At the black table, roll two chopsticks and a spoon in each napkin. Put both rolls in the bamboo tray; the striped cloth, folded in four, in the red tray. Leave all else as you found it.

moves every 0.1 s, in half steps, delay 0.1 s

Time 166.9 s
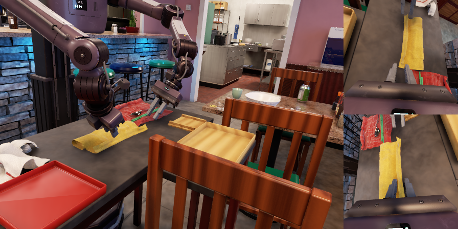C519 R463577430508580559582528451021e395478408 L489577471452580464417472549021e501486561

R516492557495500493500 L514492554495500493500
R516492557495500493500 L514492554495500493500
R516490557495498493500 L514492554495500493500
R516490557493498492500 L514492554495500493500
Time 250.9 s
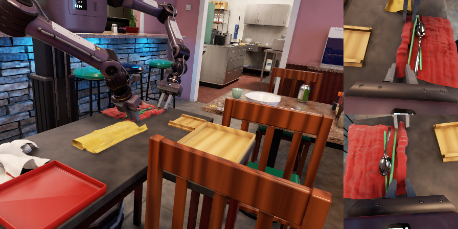C519 R471590494526585546586500449022e402496417 L497588530470581450414499551026e492480615

R498500499
R498502499 L497508501
L497506501
L497504501
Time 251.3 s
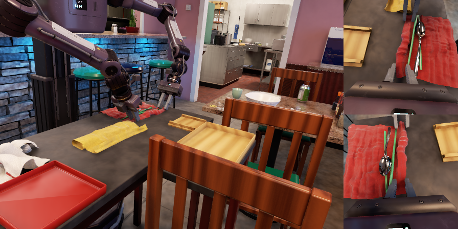C519 R471590494527585546586500449022e402496417 L497588530470581450414499550026e492480615

R498504499
hold
hold
hold
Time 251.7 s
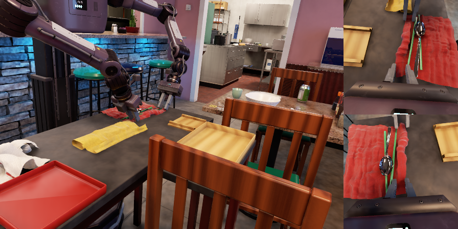C519 R471590494527585546586500449022e402496417 L497588530471582450414500550026e492480615

hold
R498504499500500500494 L496504500501500498494
hold
hold
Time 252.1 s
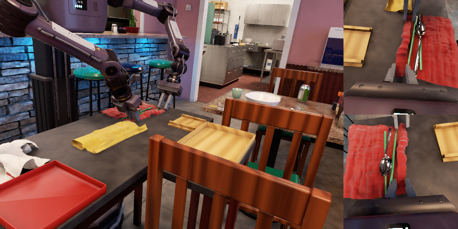C519 R471590494527585546586501450021e402496417 L497588530471582450414500550026e492480615

R498502499500500500494
hold
R496504500498500499497 L498504499500500500494
hold
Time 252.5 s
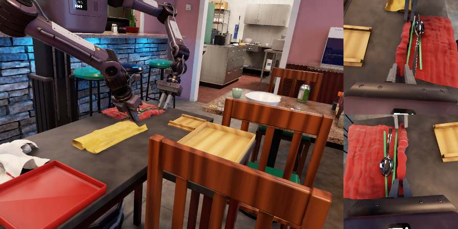C519 R471590494527584546586500449005e402496417 L497588530471582450414500550015e492480615

R496504500499500502497 L498502499501500498495
hold
R498504499 L498502499500500500497
hold
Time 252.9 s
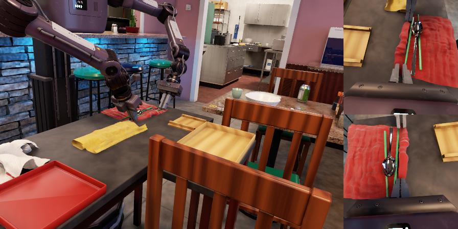C519 R471590494527585546586500449002e402496417 L497588530471582450414500550002e492480615

hold
R498502499500500500504 L498504499501500498500
hold
R498504499
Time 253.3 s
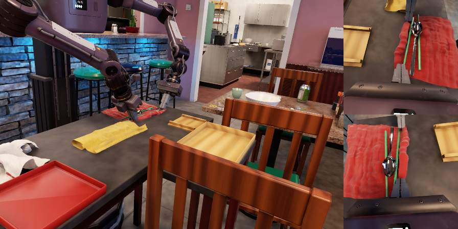C519 R471590494527585546586500449002e402496417 L497588530471582450414500550000e492480615

hold
hold
hold
hold
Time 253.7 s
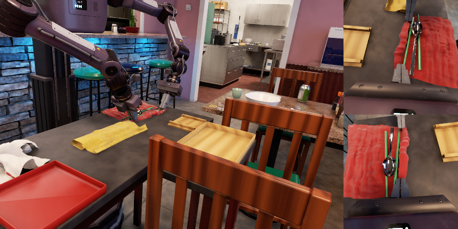C519 R471590494527585546586500450002e402496417 L497588530471582450414500550000e492480615

hold
R498502499
hold
hold
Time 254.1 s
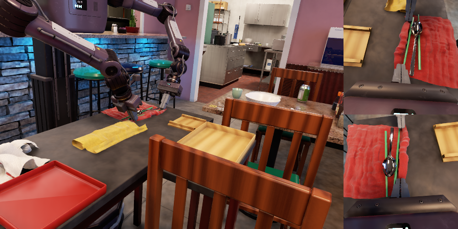C519 R471590494527585546586500449002e402496417 L497588530471582450414500550000e492480615

hold
hold
hold
hold
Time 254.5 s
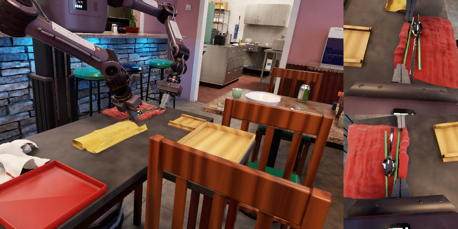C519 R471590494527585546586500449002e402496417 L497588530471582450414500550000e492480615

hold
hold
hold
hold
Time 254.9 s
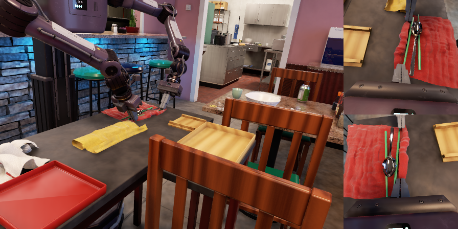C519 R471590494527585546586500449002e402496417 L497588530471582450414500550000e492480615

hold
hold
L498504499500500500523
L498500499
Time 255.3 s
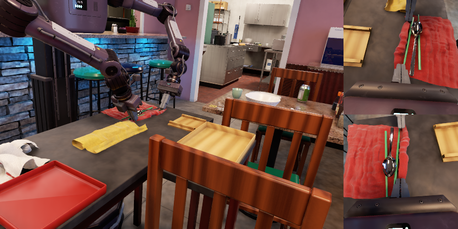C519 R471590494527585546586500449002e402496417 L497588530471582450414500550000e492480615

L501496498501500498500
L502492496
L503490495
L505490494
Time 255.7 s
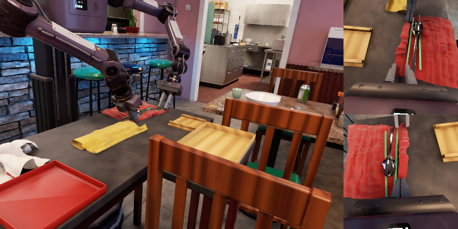C519 R471590494526585546586501450002e402496417 L498588530471582451414500550024e492480615

L508492493
L509496491
L509498491
L510498494
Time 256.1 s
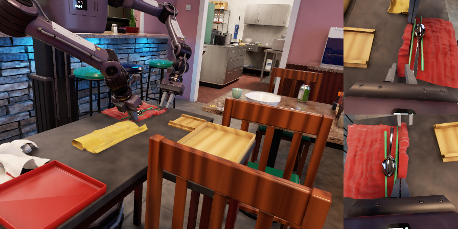C519 R471590494527585546586500449002e402496417 L500587528471582451414500551024e492480614

L507496495
L502498496
hold
hold
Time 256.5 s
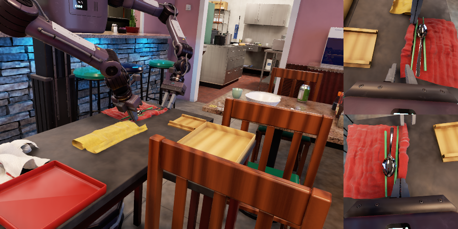C519 R471590494526585546586500450002e402496417 L501586527471582451414500550024e493480613

L498498499
hold
hold
hold
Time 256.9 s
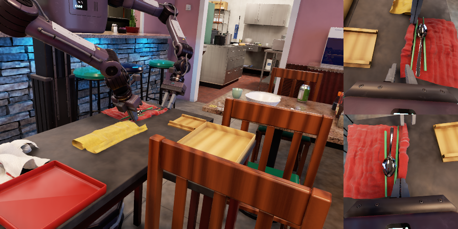C519 R471590494527585546586500449002e402496417 L501586527471582451414500550024e493480613

L497500501
L496502500
L495506502
L495510502
L495510502
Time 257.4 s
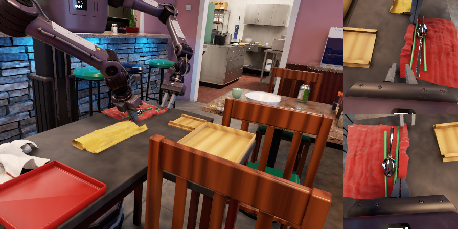C519 R471590494527585546586500449002e402496417 L501587528471582451414500551024e493480613

L495508502
L492506503500502500500
L491504505
L488502505
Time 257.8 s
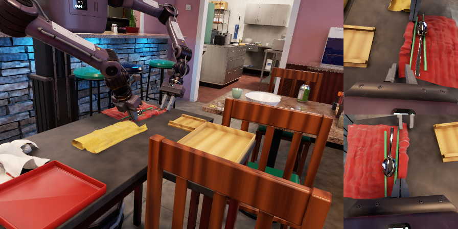C519 R471590494527585546586500449002e402496417 L500589528471582451414500551024e493481613

L488500505
L491500505
L495500502
L496500500
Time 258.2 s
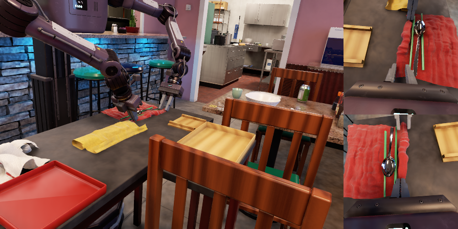C519 R471590494527585546586500449002e402496417 L498590529471582451414500551024e492481614

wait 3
L498500499
L498502499
L498504499
L497508501
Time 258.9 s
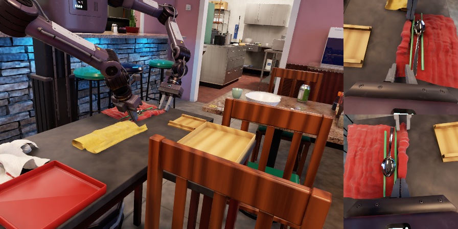C519 R471590494527585546586500449002e402496417 L498590529470582451414500551024e492481613

L497508501500500500497
L497506501501498498496
L497506501503498499509
L497506501502500501490
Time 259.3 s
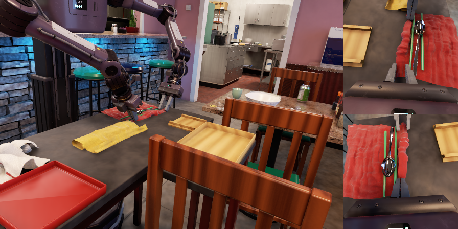C519 R471590494527585546586500449002e402496417 L498590529471582450414500551024e492481614

hold
L497506501501500498500
hold
L497506501501500498503
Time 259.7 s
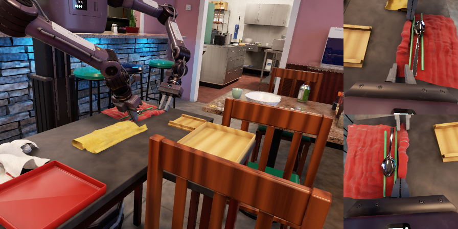C519 R471590494527585546586500449002e402496417 L498590529471582450414500551020e492481613

hold
hold
hold
hold
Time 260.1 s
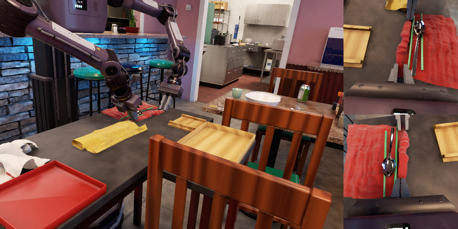C519 R471590494527585546586500449002e402496417 L498590529471582450414500551019e492481614

hold
hold
L497506501502500501494
hold
hold
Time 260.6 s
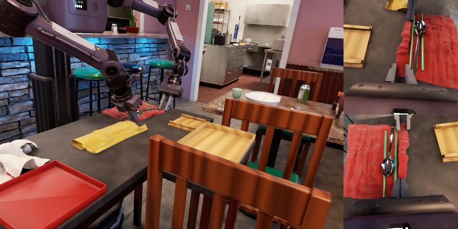C519 R471590494527585546586500449002e402496417 L498590529470582451414500551023e493481613

hold
L496504503
L496504503501500498494
L497506501
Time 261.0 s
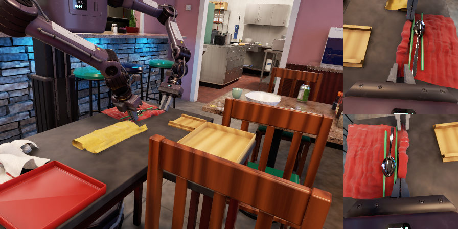C519 R471590494527585546586500449002e402496417 L498590529470582451414500551012e492481613

L497506501500498500497
L497504501
L497504501503500499497
hold
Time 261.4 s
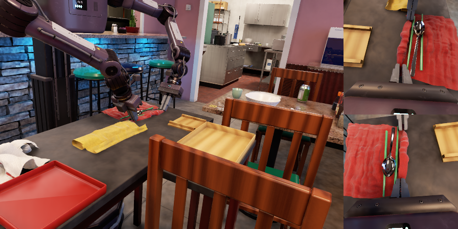C519 R471590494527585546586500449002e402496417 L498590529471582450414500551002e492481614

L497506501
L497506501500500500500
L497504501500500500497
hold
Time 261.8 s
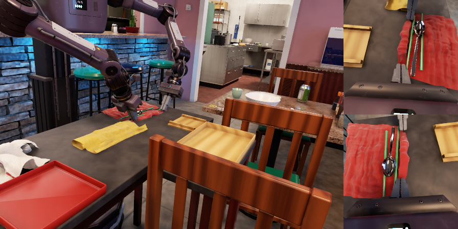C519 R471590494527585546586500449002e402496417 L498590529471582450414500551002e492481613

hold
L497506501501500498504
hold
L497504501
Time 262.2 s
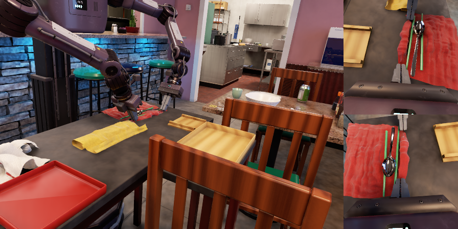C519 R471590494527585546586500449002e402496417 L498590529471582450414500551002e492481614

hold
hold
hold
hold
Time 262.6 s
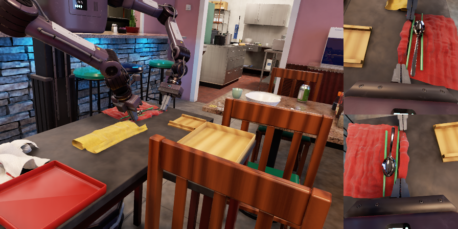C519 R471590494527585546586500449002e402496417 L498590529471582450414501551002e492481614

hold
hold
R499502497 L500504500
R504500497 L503502499502500501500
R507498495 L505500498502498501500
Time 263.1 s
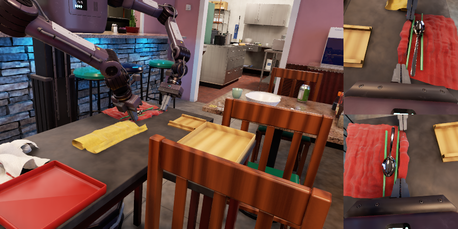C519 R471590493527585546586500450002e402496417 L498590529471582450414500551002e492481614

R512496495 L506496496
R512494493 L508494497
R512492493 L509494495
R512494495 L510494494
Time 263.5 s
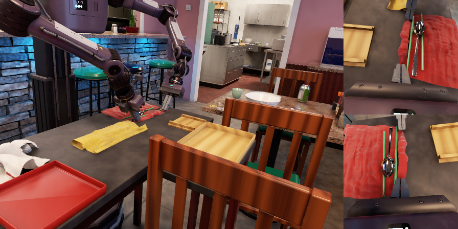C519 R474589492526585546586501449002e403496417 L500590529471582451414499550002e493481613

R512496495 L510494494
R512498493 L510496494
R511498492 L510498494
R510498494 L510498494
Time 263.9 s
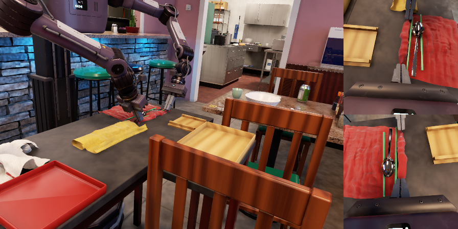C519 R477589491526585546586500449002e405495418 L503589527471582451414500551002e494481612

R510498494 L507496495
R511498492498502499500 L509496495
R511496492 L509496495
R512496493 L510496494
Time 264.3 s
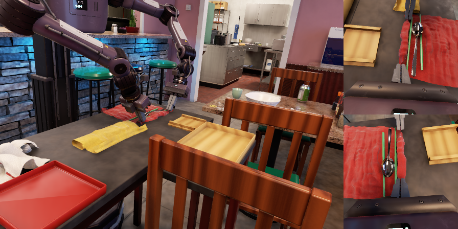C519 R480589489527585545586500449002e406495418 L505588526471582451414500550002e494481610

R512498493 L507494495
R511498492 L506492496
R510494494 L504490496503500499500
R508490493 L502488496
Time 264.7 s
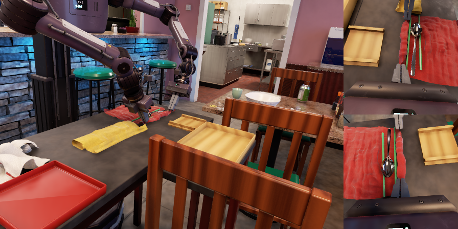C519 R483588488527585545586500449002e408494419 L508587525471582451414499550002e495481609

R507488495 L502488496
R507488495 L504486497
R507488495 L504486497501500498500
R505486494 L503486499
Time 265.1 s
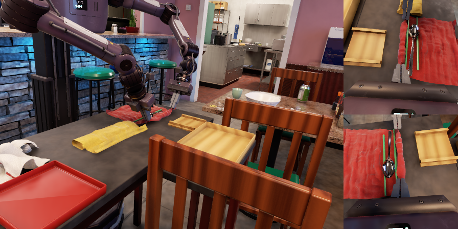C519 R485586486527585545586500449002e409493419 L509585525471583452414499550002e495480609

R504486496 L501488498501500498500
R504486497 L496486498499500497500
R501486498499500497500 L496486500498500495500
R496486498498500495500 L497486501498500495500
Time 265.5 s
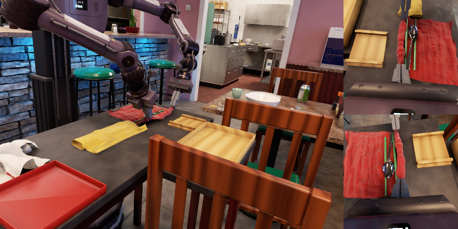C519 R487583486527585545586500449002e409492419 L509582524473583452414501550002e495479610

R496484500498500495500 L496486500498500495500
R495484502498498495500 L495486502498500495500
R495484502498500495500 L495486502498500495500
R495484502497500496500 L496486500498500495500
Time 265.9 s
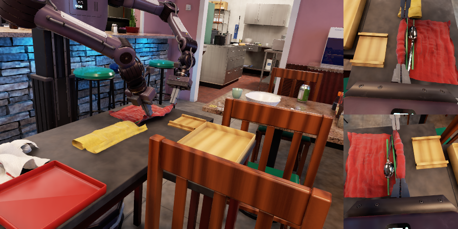C519 R486580486530585544586495449002e408491417 L509579525476584451414505550002e494477613

R496486500496500496500 L495488502
R496488500 L495490502499500497500
R496492500499500497500
R496494500
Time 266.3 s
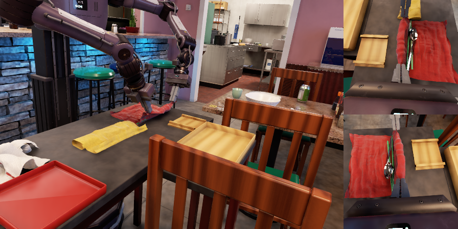C519 R485577486533585542586492449002e407490416 L508577525478584450414508550002e492476615

L498498499
hold
hold
R497498501499500497500 L496498500501500498500
